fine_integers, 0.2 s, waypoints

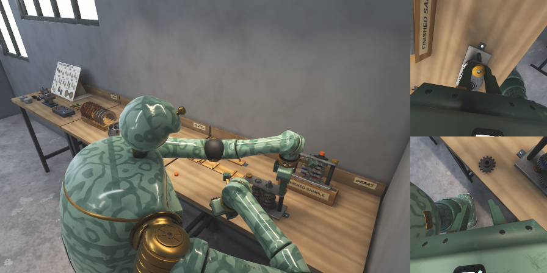R 331 2 956, 1 50 -86, 100 -1 1, 44. L 595 0 980, 0 0 -100, -76 -65 0, 27. Base. Camera 40 -594 1648, 32 81 -49, 93 -37 -2
33137,182,95649,-19353,-19212,-5302,4352,59490,-4,97968,-28519,13159,28,2713,0,0,0

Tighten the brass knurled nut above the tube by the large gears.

33152,204,95640,-19354,-19212,-5297,4352,59414,27,98007,-28043,14147,37,3813,-2,5,2
